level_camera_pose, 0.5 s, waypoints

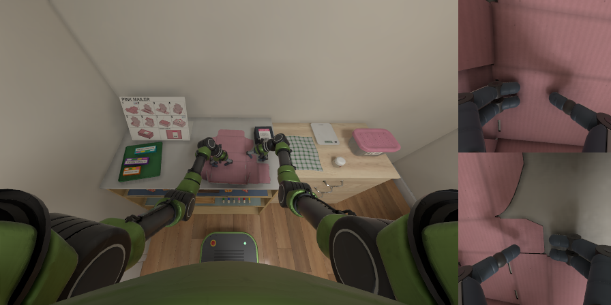R 173 880 519, -19 98 6, 98 20 -6, 40, tips 0 -29 129, 12 28 130, -12 28 130. L -52 889 473, -1 100 1, 100 1 -3, 40, tips 0 29 129, 12 -28 130, -12 -28 130. Base. Head 0 57. Camera 1753, 0 84 54, 100 0 0
R543720380481598506598520494040t500500500i500500500m500500500 L487722368499600501600501497040t500500500i500500500m500500500 B500500500 E500500

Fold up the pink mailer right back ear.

R540723380479598506598521494040 L487725368496600500600504498056t500516506i500501501 E501500
